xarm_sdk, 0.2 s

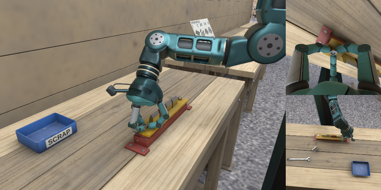R 372 31 49, 0 -1 -100, -39 -92 1, 19, tips 0 -18 136, 15 9 136, -16 9 136. Base. Camera 302 563 389, 13 -91 -40, -99 -15 1
arm.set_servo_cartesian([372.4, 30.6, 49.1, 179.6, 0.1, -22.8])
arm.set_gripper_position(111)
arm.move_thumb(0.0, -18.0, 136.0)
arm.move_index(15.1, 8.7, 136.1)
arm.move_middle(-15.9, 9.2, 136.1)
base.move(0.0, 0.0, 0.0)

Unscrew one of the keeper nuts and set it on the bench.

arm.set_servo_cartesian([371.4, 31.0, 49.0, 179.9, -0.1, -48.9])
arm.set_gripper_position(61)
arm.move_thumb(0.0, -13.2, 134.6)
arm.move_index(10.0, 5.7, 133.7)
arm.move_middle(-11.3, 6.1, 133.6)
base.move(0.1, 0.0, 0.0)
